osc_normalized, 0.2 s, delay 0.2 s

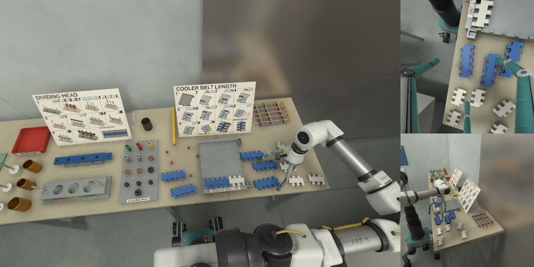R 322 -409 100, -15 11 -98, 93 -31 -18, 155, tips 0 -84 199, 73 42 199, -73 42 199. Base. Head -6 60. Camera 65 -18 996, 49 -4 -87, -10 -99 -1

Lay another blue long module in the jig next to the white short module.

[0.038, 0.034, -0.001, -0.006, 0.005, 0.054, -0.78, 0.000, 0.000, 0.000, 0.000, 0.000, 0.000, 0.000, 0.000, 0.000, 0.000, 0.000, 0.000, 0.000, 0.000]
